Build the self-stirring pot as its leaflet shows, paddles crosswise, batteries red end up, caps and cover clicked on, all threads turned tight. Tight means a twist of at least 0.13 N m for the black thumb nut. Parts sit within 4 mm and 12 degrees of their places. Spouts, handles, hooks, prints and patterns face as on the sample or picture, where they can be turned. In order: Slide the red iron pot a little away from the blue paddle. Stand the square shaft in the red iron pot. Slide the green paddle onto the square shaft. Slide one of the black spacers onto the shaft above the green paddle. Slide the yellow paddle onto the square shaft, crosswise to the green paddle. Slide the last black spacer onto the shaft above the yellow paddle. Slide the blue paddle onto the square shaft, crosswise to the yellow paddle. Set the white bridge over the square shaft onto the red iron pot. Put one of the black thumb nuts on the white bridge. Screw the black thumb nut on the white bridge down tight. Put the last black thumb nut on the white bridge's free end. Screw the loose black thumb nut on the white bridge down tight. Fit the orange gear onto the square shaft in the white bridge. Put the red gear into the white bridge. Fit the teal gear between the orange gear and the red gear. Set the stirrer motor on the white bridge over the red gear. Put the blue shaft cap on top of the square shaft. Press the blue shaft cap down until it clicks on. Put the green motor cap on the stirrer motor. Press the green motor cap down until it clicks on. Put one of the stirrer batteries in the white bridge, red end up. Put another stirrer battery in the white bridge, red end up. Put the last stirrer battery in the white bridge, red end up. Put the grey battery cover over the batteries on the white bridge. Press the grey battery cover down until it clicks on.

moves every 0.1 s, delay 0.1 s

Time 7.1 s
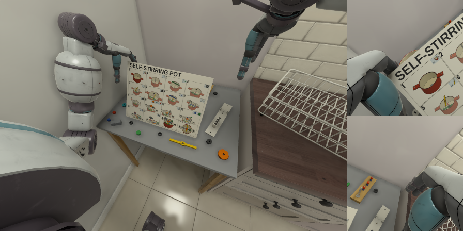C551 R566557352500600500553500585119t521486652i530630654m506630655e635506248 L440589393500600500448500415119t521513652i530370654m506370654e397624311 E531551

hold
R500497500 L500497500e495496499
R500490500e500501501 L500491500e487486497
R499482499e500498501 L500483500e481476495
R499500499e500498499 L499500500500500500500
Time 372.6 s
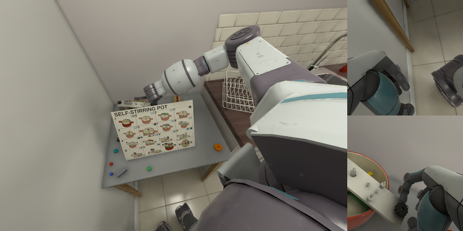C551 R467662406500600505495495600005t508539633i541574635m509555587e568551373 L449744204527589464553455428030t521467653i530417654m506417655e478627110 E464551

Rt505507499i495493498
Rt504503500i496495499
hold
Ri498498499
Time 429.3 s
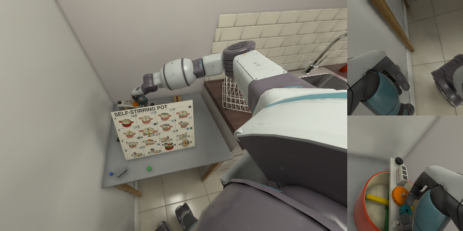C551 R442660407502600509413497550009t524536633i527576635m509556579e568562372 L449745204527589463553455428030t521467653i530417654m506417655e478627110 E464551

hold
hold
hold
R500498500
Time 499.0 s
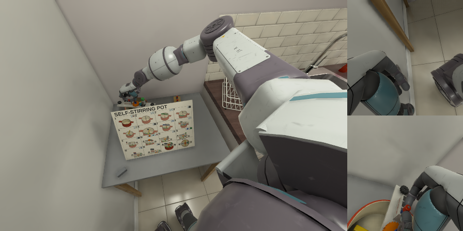C551 R421656410489599503402488517003t524541633i527573635m509556578e544545375 L449745204527589463553455428030t521467653i530417654m506417655e478627110 E464551

Rt500496500i499504500
R500496500t500497500i500503500
R500489500t500496500i499505500m500499504e501490500
R503480498t500498500m500498508e504480500
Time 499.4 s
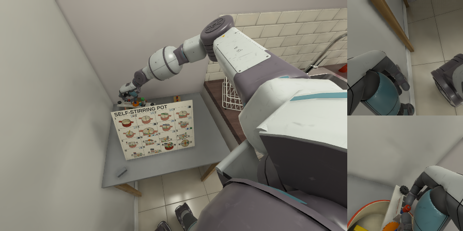C551 R421655410489599503402488517008t524538633i527576635m509556579e544545375 L449745204527589464553455428030t521467653i530417654m506417655e478627110 E464551

R510472492m500498509e514475499
R521469489t500500501i500501500m499500508e531480499
R534469491m499501506e547489498
R547481497e558506496
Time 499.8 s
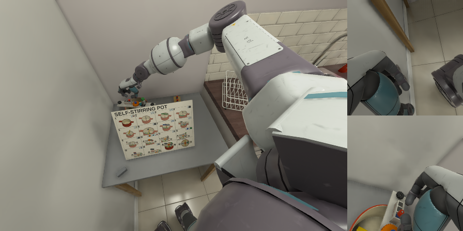C551 R427644407489599504402488517010t524537633i526579635m509554590e550536375 L449745205527589464553455428030t521467653i530417654m506417655e478627111 E464551

R553492508m500500502
R555504515499499499500
R554513518m500500501
R552514519498500499500e541518490
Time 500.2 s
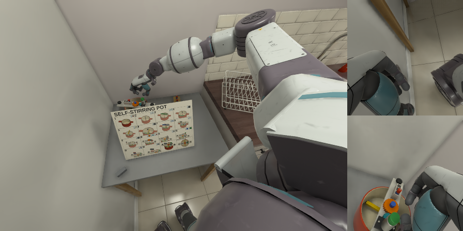C551 R448642410489599503402489517010t524537633i526580635m508554592e572540372 L449746204527589464553455428030t521467653i530417654m506417655e477627111 E464551

R552515520499500499500e537515489
R552515520499500499500e534515488
R553516520499500498500e532516488
R552516520e528514488
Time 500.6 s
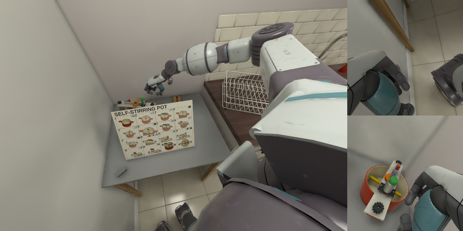C551 R470648418491600502402490517010t524537633i526580635m508554593e589547368 L449745204527589464553455428030t521467653i530417654m506417655e478627111 E464551

R552518520e525513488
R551514521500500499500e524511488
R552516520e521511489
R550518518499499499500e517511490
